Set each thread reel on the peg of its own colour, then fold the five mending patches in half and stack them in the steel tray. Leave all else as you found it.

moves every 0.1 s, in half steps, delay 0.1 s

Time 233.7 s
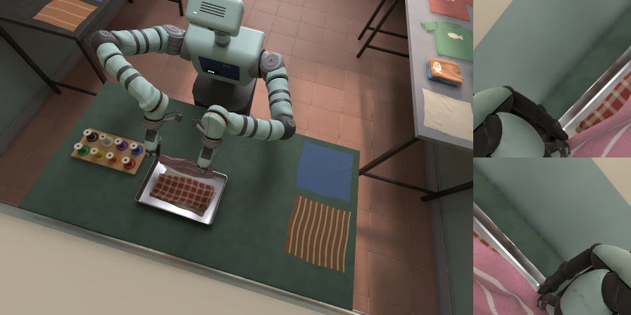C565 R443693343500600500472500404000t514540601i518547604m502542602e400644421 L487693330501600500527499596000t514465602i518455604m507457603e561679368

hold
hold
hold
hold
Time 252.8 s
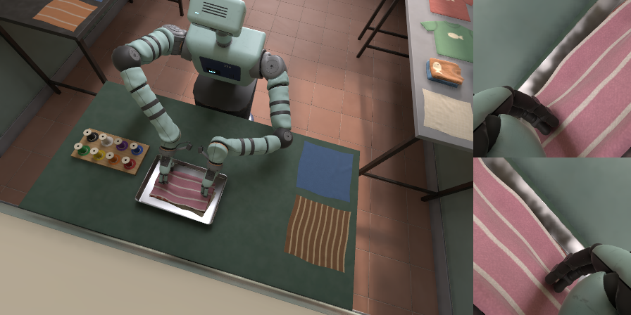C565 R446735336497599489471489405048t512509604i518570605m504570605e418647409 L488735324497599490528511595048t513491605i518431605m504430605e566707374

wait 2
R498500502 L500500502
R498504502 L500502502
hold
R500500502 L500500502
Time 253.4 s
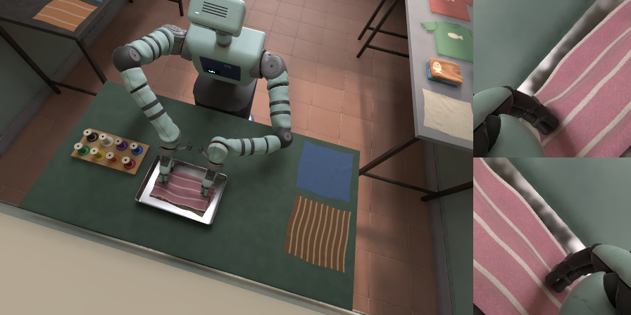C565 R446736336497599489471489405048t512509604i518570605m504570605e418648409 L488736324497599490528511595048t513491605i518431605m504430605e566707374

R500500502
R500502502 Li500499500
hold
R500500502
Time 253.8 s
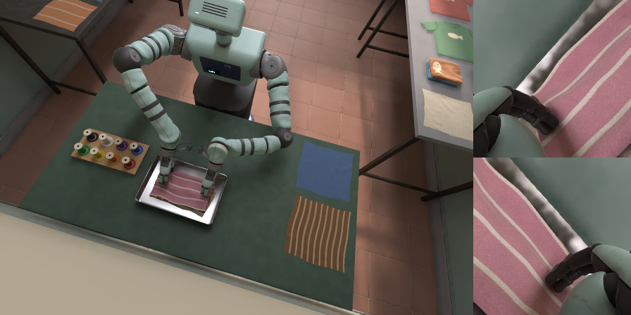C565 R446737335497599489471489405048t512509604i518570605m504570605e418648409 L488737324497599490528511595048t513491605i518431605m504430605e566708374

R500502498 L500498500
R499502494 L500498498
R497502492t501501500 L497498494
R497500490 L497498492
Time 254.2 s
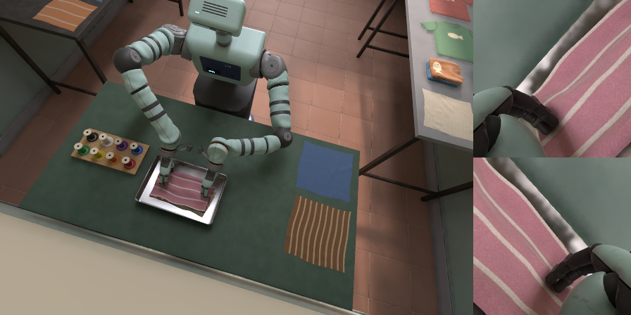C565 R446737335497599489471489405049t512508604i518570605m504570605e419649408 L488737323497599490528511595049t513491605i518430605m504430605e566708374

R496500488 L497498492
R494500489 L497498492
R494500489 L499498492
R496498488t501502500 L497498494
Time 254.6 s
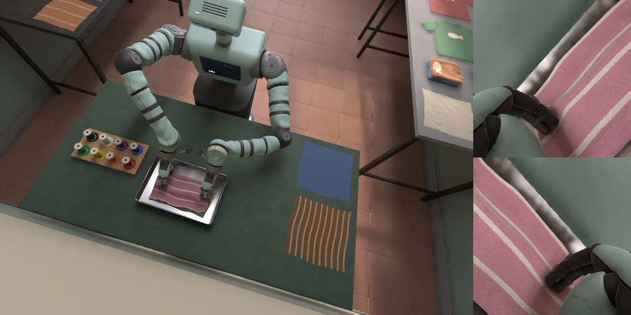C565 R445737332497599490471489405049t513508604i518570605m504570605e419650408 L487737321497599490528511595049t513491605i518430605m504430605e565707374

R496498488 L497500494
R496500488 L499500494
R497498490 L499500494
R497498494t500501501 L499500496
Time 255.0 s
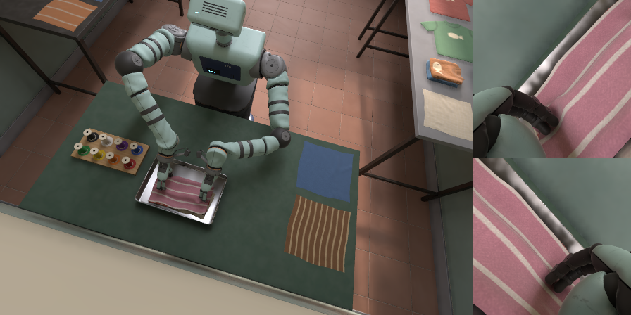C565 R444737329497599490471489405048t513509604i518570605m504570605e419651407 L487737319497599490528511595049t513491605i518430605m504430605e564707373

L500500498
Lt499500500
hold
Rt500500499
hold
R498494500 L500494502498502502500t499499500
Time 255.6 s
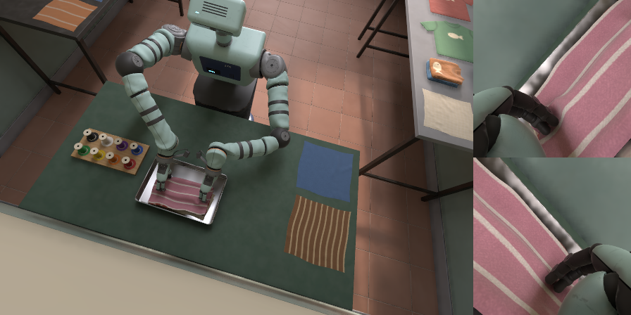C565 R444737328497599489471489405047t513510605i518570605m504570605e420652407 L486737319497599490528511595049t513491604i518430605m504430605e563707373

R496486503t500499500 L499486504494502503500
R495480505498500500500 L497480507492500501500t500499500
R493476505496500503500 L493478509492500501500t501500500
R489474508496500503500 L487482510492500503500
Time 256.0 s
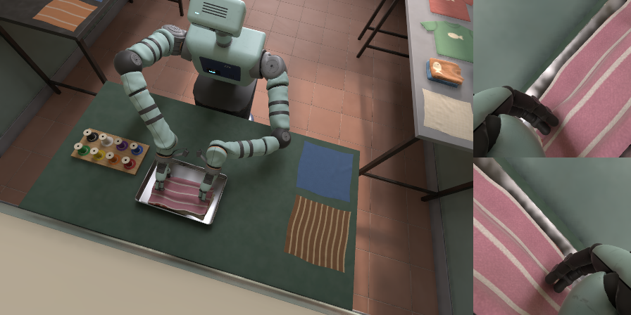C565 R443734328497599488471488405048t513509604i518570605m504570605e419650408 L486735319496599486529515595048t512491604i518430605m504430605e564707373

R483474511496500501500e479496509 L479488511492500503500
R477476512496500501500e466502513 L470492515490500502500
R470478515494500503500 L464492516490500502500
R470480519494500501500 L466494513492500503500
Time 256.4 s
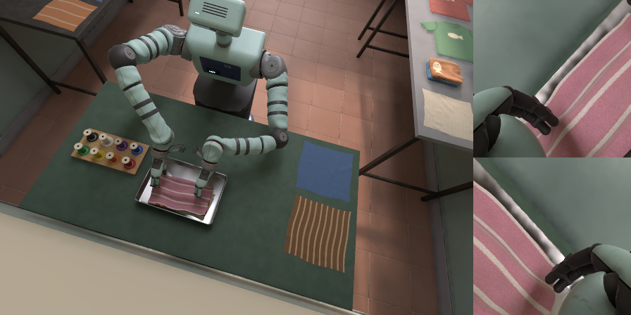C565 R439729330495599485471485405048t513509604i518570605m504570605e414648411 L480733321494598480528521594049t513491605i518430605m504430605e561708373

R473482520494500501500 L471496510494500503500
R476488518494500503500 L481504509494500501500
R482490515496500503500 L489512506
R488492512496500501500 L493514505498500502500
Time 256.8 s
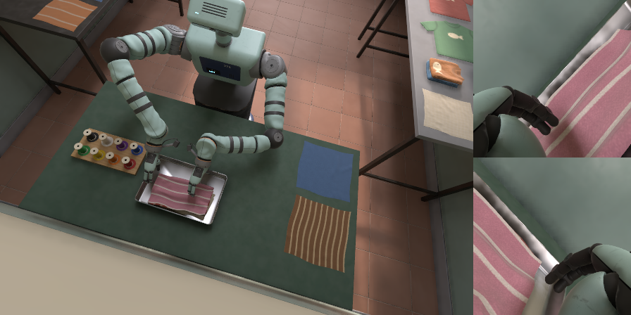C565 R433727333494598481472480406048t513509604i518570605m504570605e408645415 L474733323493597475528526592049t513491605i518430605m504430605e557709374

R492494511 L495510505
R495496509 L498504502498500500500
hold
hold
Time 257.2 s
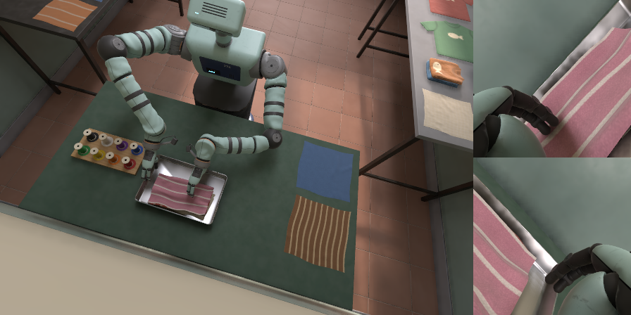C565 R431726335494598479472478406048t513509604i518570605m504570605e406644417 L473736323492596474528527592049t513491605i518430605m504430605e556711374

hold
hold
L500498502
hold
hold
Lt499500500
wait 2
Lt500501500
hold
L503496504
L503498508
L503498510
L503498510
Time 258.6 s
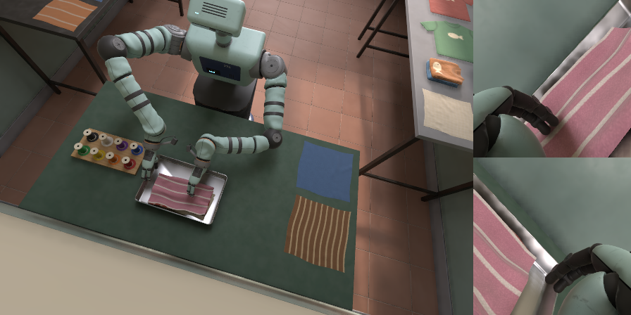C565 R431726335494598479472479406048t513509604i518570605m504570605e406644417 L474736323492596474528527592048t513491604i518430605m504430605e556711374

L503498510
L504498512
L502500512
L504500512
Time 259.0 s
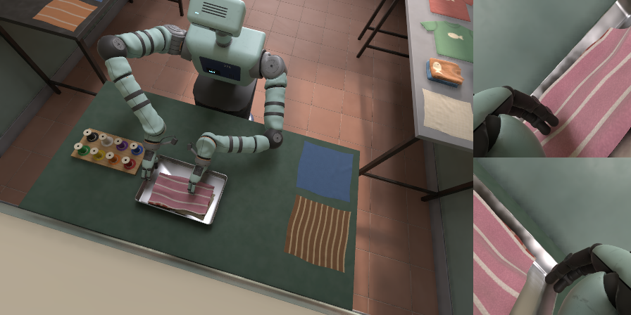C565 R431726335494598479472479406048t513509604i518570605m504570605e406644417 L474736325492596474528527592048t513491604i518430605m504430605e557712375

L504500514
L504500514
L504500512t500503500
L504500512
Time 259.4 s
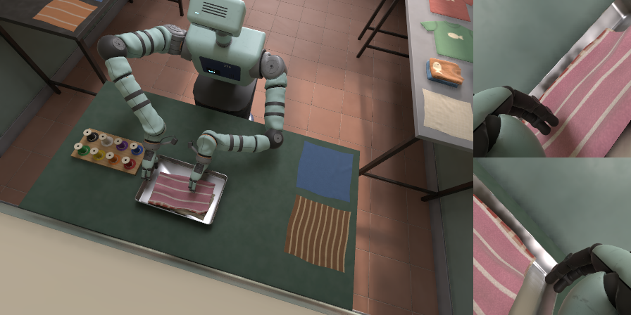C565 R431726335494598479472479406048t513509604i518570605m504570605e406644417 L475736328492596474528527592047t513490604i518430605m504430605e558713375

L504500512
L504502512t500504500
L503502510
L503500508
